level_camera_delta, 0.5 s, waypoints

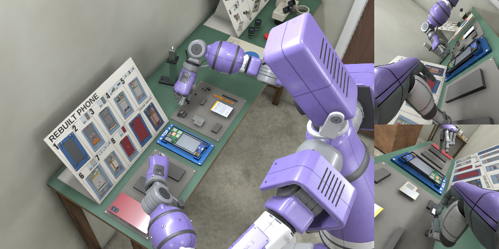R 1 1131 988, -1 100 -2, -52 -3 -86, 2, tips 18 33 107, 19 58 108, 7 43 68, -10 41 61. L -98 1100 665, -26 84 47, -18 44 -88, 55, tips 15 1 125, 15 -94 126, 6 -44 74, -10 -40 66. Base. Camera 1159, 0 79 61, 100 0 0

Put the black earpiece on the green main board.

R455497396500501500498t500502499i500497498m500500500r500500500 L500500500500500500499i500500500m500500500r500500500 B500500500
